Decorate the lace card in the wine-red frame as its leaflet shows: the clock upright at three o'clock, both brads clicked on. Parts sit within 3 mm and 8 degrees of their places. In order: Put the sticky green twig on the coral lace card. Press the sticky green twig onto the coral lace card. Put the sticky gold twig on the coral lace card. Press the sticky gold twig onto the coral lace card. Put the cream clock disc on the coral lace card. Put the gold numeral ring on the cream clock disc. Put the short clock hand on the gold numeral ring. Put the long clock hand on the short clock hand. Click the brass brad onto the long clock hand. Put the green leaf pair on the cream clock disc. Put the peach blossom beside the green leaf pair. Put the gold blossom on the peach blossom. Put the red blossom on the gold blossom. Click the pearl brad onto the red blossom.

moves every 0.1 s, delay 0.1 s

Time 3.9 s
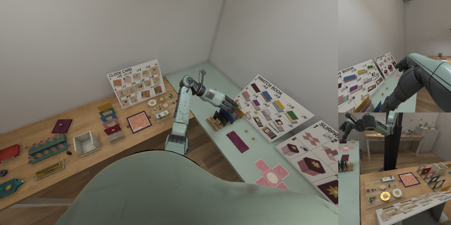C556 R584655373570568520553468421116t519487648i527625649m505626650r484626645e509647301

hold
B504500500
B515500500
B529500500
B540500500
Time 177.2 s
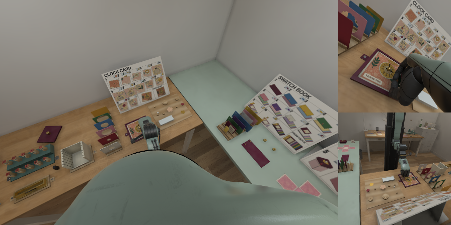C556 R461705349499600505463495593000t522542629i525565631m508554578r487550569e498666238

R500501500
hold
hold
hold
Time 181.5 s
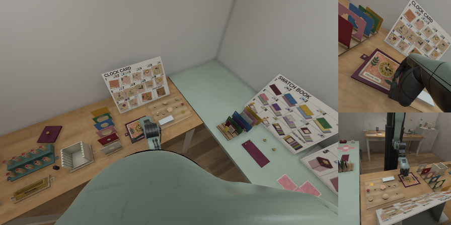C556 R463701348498600505463495593007t522538629i524575631m508552589r487548580e498666238

R519486517513515505500t500489501i499510500
R524490523515519506500t500491501i499508500
R527492528515522506500t500495499
R531495532512525506500
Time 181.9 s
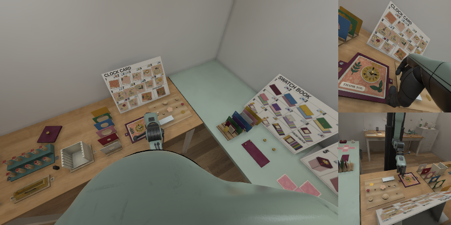C556 R470695357494597523485477596026t522525630i522588631m508553589r487548580e499665233

R533498536508527506500
R533500538502527505500
R532502539496526504500
R530504537491525503500
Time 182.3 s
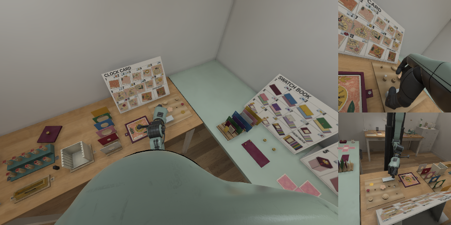C556 R485693372497594535525467591029t522523629i522590630m508553589r487548580e497666241

R528506534487523503500
R525509531484521502500
R522513528483518501500
R517514521486514500500
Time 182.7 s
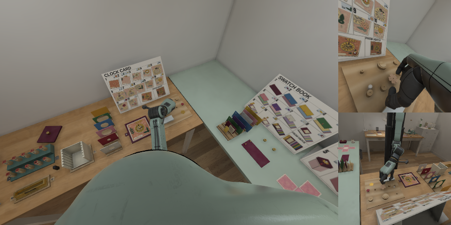C556 R497697387501599517556485581029t522523629i522590630m508553589r487548580e494663266

R509512512492508499500
R503508504497503499500
hold
hold
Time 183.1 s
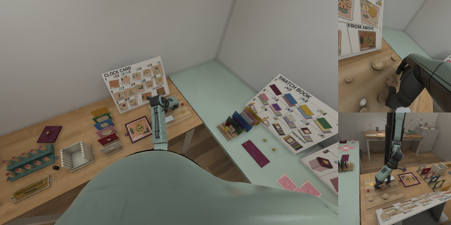C556 R502702392502600503567497574029t522523629i522590630m508553589r487548580e493659280

hold
hold
R501503501
R502505500
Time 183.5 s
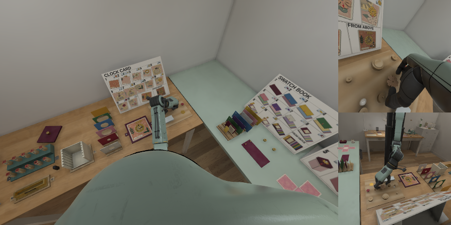C556 R502702392502600503567496574029t522523629i522590630m508553589r487548580e493659280

R501505500
R500505500
R500504500
R500503500
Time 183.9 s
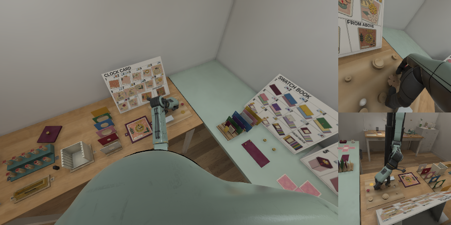C556 R503705392502600503567496574029t522523629i522590630m508553589r487548580e493659280

hold
hold
Rt500501500i500498500
Rt500504500i500495500
Rt500508500i501492500
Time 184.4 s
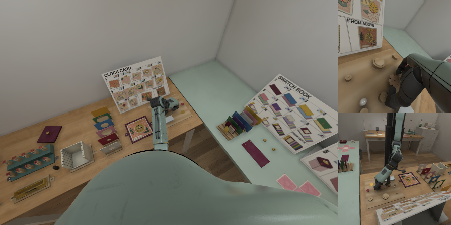C556 R503705392502600503567496574029t522523629i522589630m508553589r487548580e493659280

Rt500510500i501490500
Rt500509500i501495500
Rt500498499i500500499
Rt500499499i500498498m500500496r500500497
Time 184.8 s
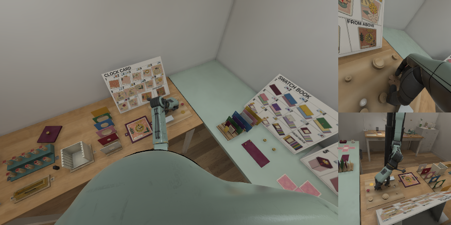C556 R503705393502600503567496574019t522530629i523583631m508553589r487548580e493659280

Rr500500496
Rt501502499i501496499m500500496
Rm500500496r500500496
hold
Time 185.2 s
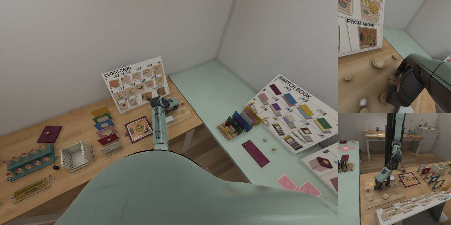C556 R503705392502600503567496574019t522529628i523582630m508553585r487548576e493659280

R500498500t500502500m500500496r500500497
R500496500m500500496r500501497
R500494500
R500491500i500496499m500501497r500501498
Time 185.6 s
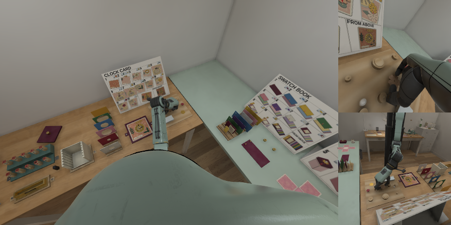C556 R503705392502600503567496574019t523530629i523582630m508553580r487549572e493659280

R500490500
R500491500r500502499
R500495500
R500498500
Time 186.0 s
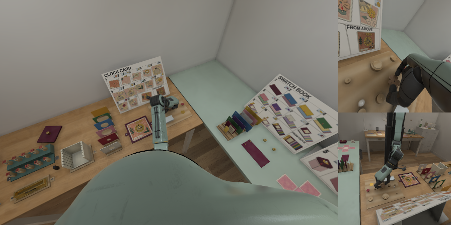C556 R503701392502600503567496574019t523530629i523582630m508554578r487550570e493659281

hold
hold
R498493498503501500500
R496486494507501500500
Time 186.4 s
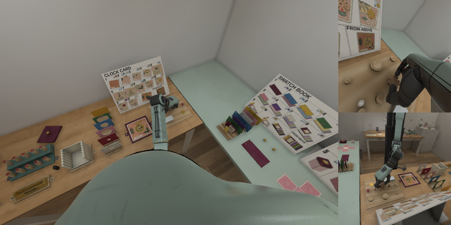C556 R503700392502600504567496574019t523530629i523582630m508554577r487551570e493659281

R492485488514502500500
R488486482521503500500
R485489477525503501500
R482492475527503502500
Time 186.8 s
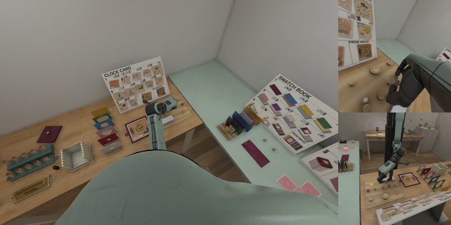C556 R498693387503596528570478568019t523530629i523582630m508554577r487551570e493663268

R480495473525503504500
R479498473522503505500
R475500469516503507500
R467502461508503509500
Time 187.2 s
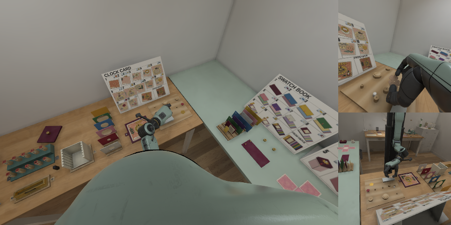C556 R489690376500581559575461554019t523530629i523582630m508554577r487551570e497666245

R466504461496504509500
R469507467483504506500
R472510475474503502500
R476513480470503499500
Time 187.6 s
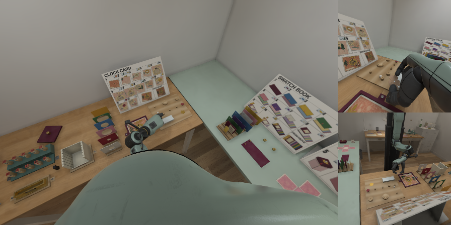C556 R475692360495586550582475552019t523530629i523582630m508554577r487551570e500666239

R479516484470503497500
R481522486471502495500
R486523489476502496500
R492519494486501498500
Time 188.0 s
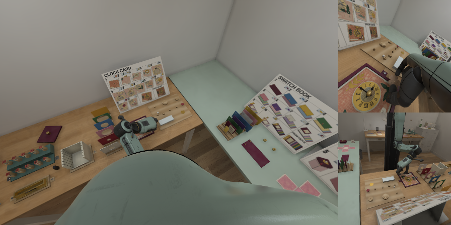C556 R467701351501599511583493555019t523530629i523582630m508554577r487551570e491665253

R497512498494500499500
hold
R500501500t499500499i500498499m500499502r500499501
Rm500499503r500499502
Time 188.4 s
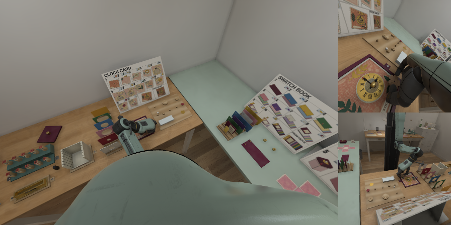C556 R466706350503600502584496555019t523530629i523582630m508554577r487551570e487665258

Rm500499503
R500500500500501500500i500498500m500500502r500499502
R500501500500502500500
R499501500500502500500
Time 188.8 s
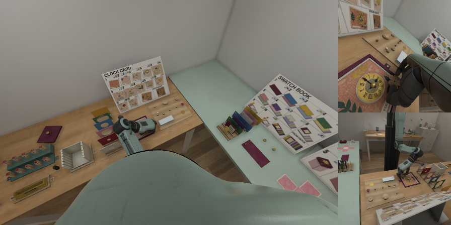C556 R466706350503600502584497554019t522529628i523582630m508553581r487550572e487665258

R499502500
R500502500
R501503499
hold
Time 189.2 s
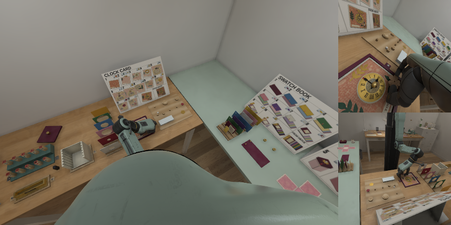C556 R465707350503600502585496553019t522529628i523582631m508553581r487549573e487664258

R500502500
hold
hold
hold
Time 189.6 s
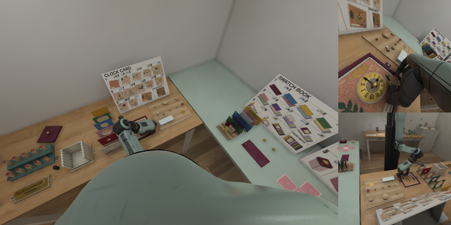C556 R465708350503600502585496553019t522529628i523581631m508553581r487549573e487664258

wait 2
R500501500
Rt500501500m500500501
Ri500499500
Rt500499500i500501500m500500499
Rm500500499
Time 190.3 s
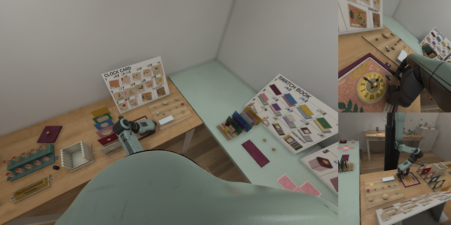C556 R465708350503600502585496553019t522529629i523581630m508553582r487549573e487664258

Rt500498500i500502500
Rt500498500
Rt500496500i499504501
Rt500498500i499505501
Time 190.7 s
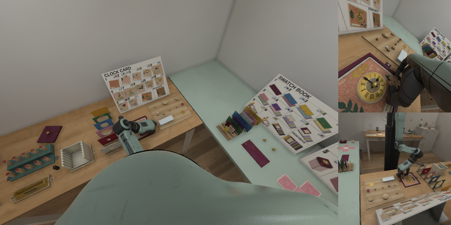C556 R465708350503600502585496553022t522527629i523582630m508553581r487549573e487664258

Ri499506501
hold
Ri499504501
R500499500
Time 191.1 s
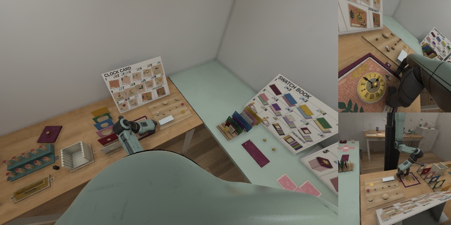C556 R465708350503600502585496553026t522525629i522587630m508553581r487549573e487664258

R500496500
R500492501i500501500
R500488500i500499499m500500504r500499503
R499488496i500498499m500500506r500499505
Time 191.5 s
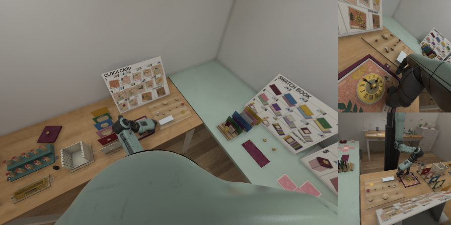C556 R465705350503600502585497553027t522525629i522589631m508553581r487549573e487664258

R498490493m500500506r500499505
R499494494i500499500m500500504r500500504
Rm500500503
hold
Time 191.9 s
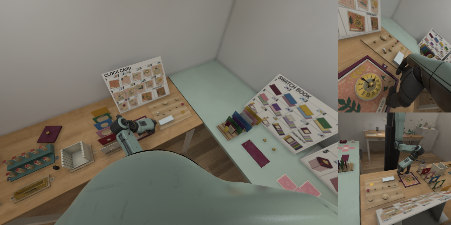C556 R465701348503600502585496553026t522525629i522588630m508553588r487548579e487665258

R500500501
hold
hold
R503493501502499501500t500503500i500497500
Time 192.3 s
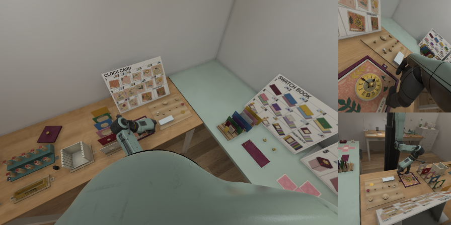C556 R465701348503600502585497553026t522525629i522588630m508553589r487548579e487664258

R508487504506497501500t500502500i500498500
R517485509512495502500t500504499i500497499m500500496r500500497
R525487512518493503500t500502500i500498500m500500501r500500501
R530490515520491502500t500501500i500498500m500500501r500500501
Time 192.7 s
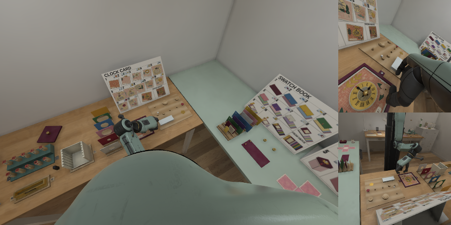C556 R470696351500599515582492557022t522528628i522585630m508553587r487548578e491665253

R532493516520490499500t500499501i500500501
R532495518518490497500t500499500
R534497520516490495500
R537498523513489493500t500501500
